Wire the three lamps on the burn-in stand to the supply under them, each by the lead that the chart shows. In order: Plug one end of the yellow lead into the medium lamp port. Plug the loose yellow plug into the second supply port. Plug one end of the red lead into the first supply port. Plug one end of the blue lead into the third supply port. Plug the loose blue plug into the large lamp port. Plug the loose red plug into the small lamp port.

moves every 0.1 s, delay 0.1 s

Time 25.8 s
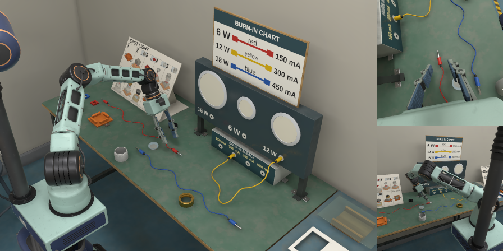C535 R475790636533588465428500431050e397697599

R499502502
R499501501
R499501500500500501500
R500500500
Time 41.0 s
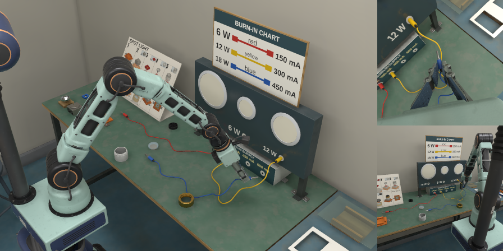C535 R547772556546588514529500404012e450654528

R494505535500482501500
R494514537500483500500
R494522540501483500500
R494532540501485500500
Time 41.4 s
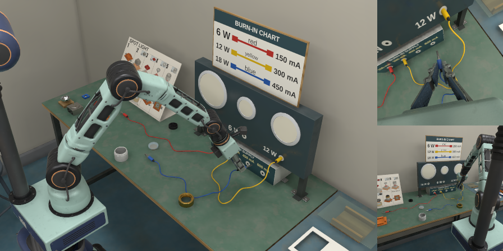C535 R544776572540588525553500415012e456659527

R496536536500488500500
R496534529500492500500
R497528521501495499500
R497517512
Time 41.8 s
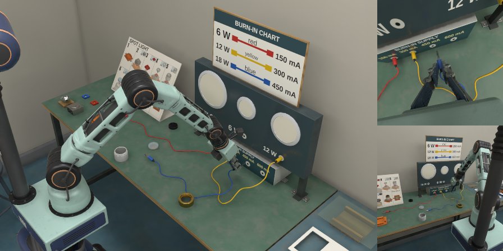C535 R543790587535588531566500425012e465668531

R499509506500499500500
R500504502
R500502500
hold
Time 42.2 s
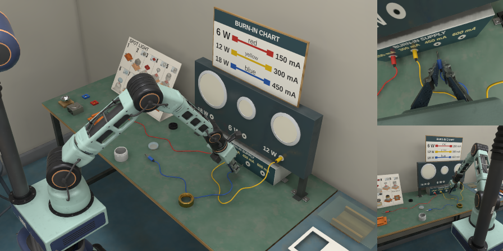C535 R542794589535588532568500426012e466670532

hold
R500500501
hold
R500500500
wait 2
R504501500500499500500
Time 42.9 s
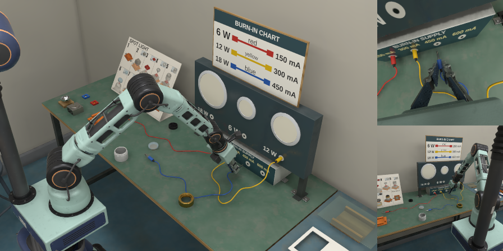C535 R542794589535588532568500426012e466670532

R508502501499499501500
R510502503499499501500
R510501506
R508500507
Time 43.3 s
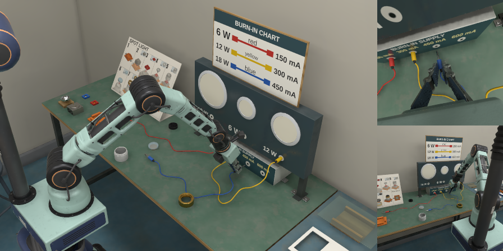C535 R546795590534589532569500427012e469673533

R508500507
R509499508
R512499511
R513499513
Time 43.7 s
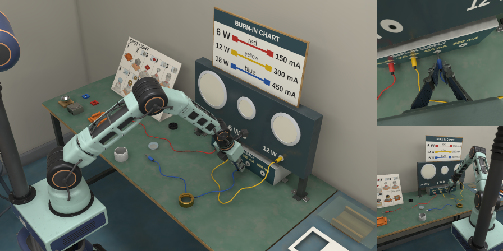C535 R550795594534589532569500427012e470676536

R514498514
R512498512
R511498512
R507498508
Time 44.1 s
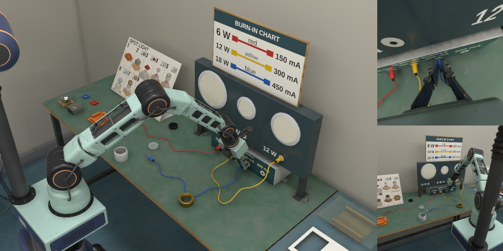C535 R553795597532590530568500427012e471679539

hold
hold
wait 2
R503499503
R500500500
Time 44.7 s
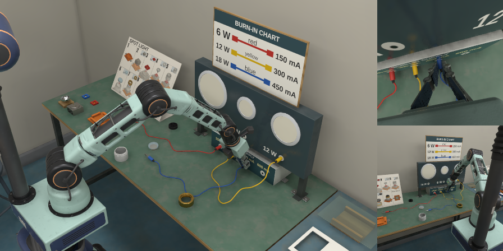C535 R553795597533589530568500427012e471679539

R499500499
R499500498
hold
R499500499500499500520
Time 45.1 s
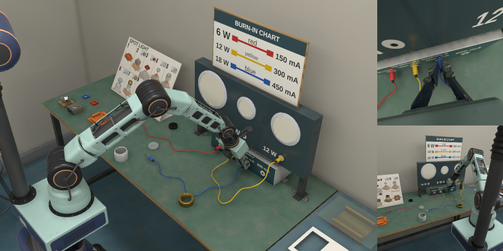C535 R553795597534589532569500427012e471678538

hold
hold
hold
R499498499500500500503
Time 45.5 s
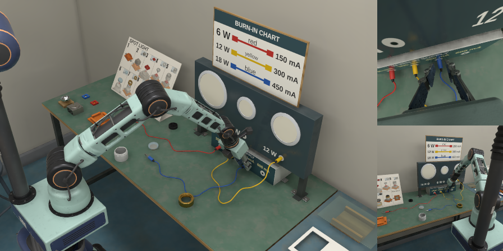C535 R553795597534589532569500428033e471678537

R495486495
R489474490500500500504
R480466486500499500500
R473467485500496501500
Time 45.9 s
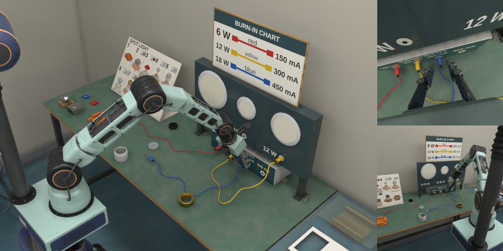C535 R548785593534588532570500428040e466670533

R464472483500492501500
R456479484500488501500
R452485489500485501500
R454491496500483501503
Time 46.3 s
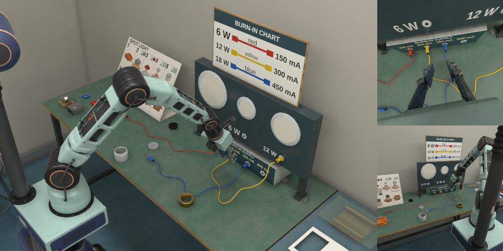C535 R530775586528588537580500440040e455658520

R459497502500481501500
R463499506500481501500
R465502508500481501500
R466503509500481501500
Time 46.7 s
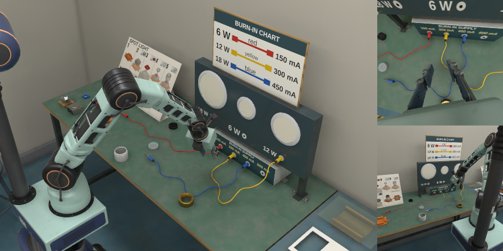C535 R513774588517588544594499465043e453655512

R467504510500481501500
R468504510500481500500
R468504510500481500503
R468504510500481501500
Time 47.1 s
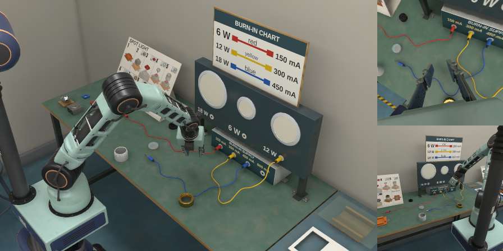C535 R498776593504589546600499493043e454657508

R468504510500481501500
R468504510500482501500
R468504510500482501500
R468504510500482500500
